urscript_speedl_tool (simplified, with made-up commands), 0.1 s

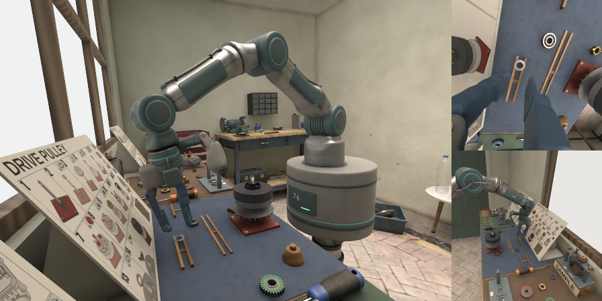R -107 236 472, 17 98 7, 92 -19 35, 31. Base. Camera 300, -1 16 99, 100 5 0

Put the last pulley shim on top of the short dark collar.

speedl(in_tool([0.000, 0.000, 0.000, 0.00, 0.00, 0.00]), a=5)
rq_move(168)
set_base([0.000, 0.000, 0.00])
